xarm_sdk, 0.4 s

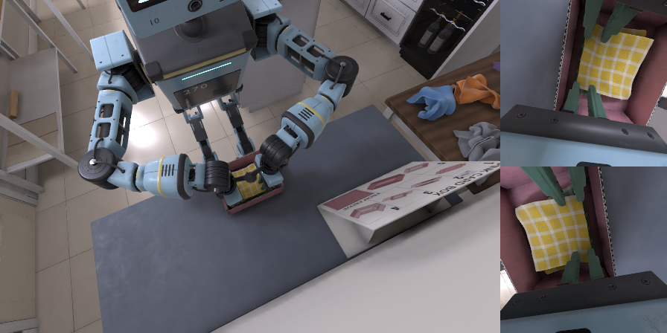R 516 -58 48, -1 19 -98, 100 2 0, 17. L 517 40 57, 0 -20 -98, -100 0 0, 16. Base. Camera 806 -83 819, -44 13 -89, 39 92 -6
right.set_servo_cartesian([516.3, -57.6, 48.3, -179.7, -11.0, 90.8])
right.set_gripper_position(130)
left.set_servo_cartesian([517.0, 39.7, 56.6, 179.8, -11.6, -89.8])
left.set_gripper_position(124)
base.move(0.0, 0.0, 0.0)

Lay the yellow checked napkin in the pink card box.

right.set_servo_cartesian([515.4, -59.2, 78.6, -179.7, -11.1, 90.8])
left.set_servo_cartesian([516.3, 41.3, 86.2, 180.1, -11.4, -89.9])
left.set_gripper_position(131)
base.move(0.0, 0.1, 0.0)
